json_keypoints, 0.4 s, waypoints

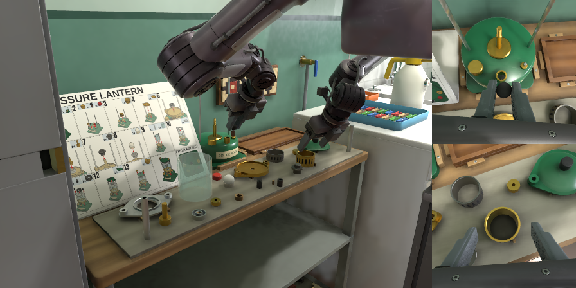R 324 -134 78, 56 -16 -81, -28 -96 0, 72. L 494 36 137, 58 -10 -81, -18 -98 0, 20. Base. Camera -243 740 433, 72 -61 -33, -65 -76 0
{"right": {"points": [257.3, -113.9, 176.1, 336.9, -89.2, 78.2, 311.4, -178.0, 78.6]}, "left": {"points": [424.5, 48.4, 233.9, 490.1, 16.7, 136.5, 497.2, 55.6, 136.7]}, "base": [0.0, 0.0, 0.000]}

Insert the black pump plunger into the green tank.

{"right": {"points": [257.3, -114.0, 176.2, 336.9, -89.3, 78.2, 311.4, -178.1, 78.7]}, "left": {"points": [453.3, 49.4, 229.2, 519.2, 18.3, 132.3, 526.1, 52.5, 132.3]}, "base": [0.0, 0.1, 0.000]}
